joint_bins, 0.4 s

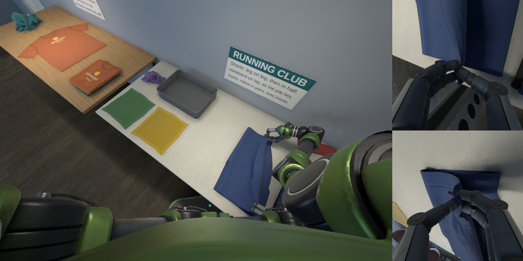R joints 55 24 54 64 -101 77, 470 -502 870, 23 41 -88, -59 -67 -46, 0, tips 0 -5 141, 12 9 145, -12 9 145. L joints -95 24 69 2 -81 141, 87 -296 904, 41 29 -87, -56 -67 -49, 0, tips 0 5 141, 12 -6 144, -12 -7 144. Torso joints 732. Base. Camera 97 -12 1720, 48 -5 -87, -11 -99 0

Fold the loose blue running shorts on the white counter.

130 127 125 129 130 122 0 128 128 128 128 128 128 128 128 128 129 134 114 132 133 128 0 128 128 128 128 128 128 128 128 128 128 128 128 128
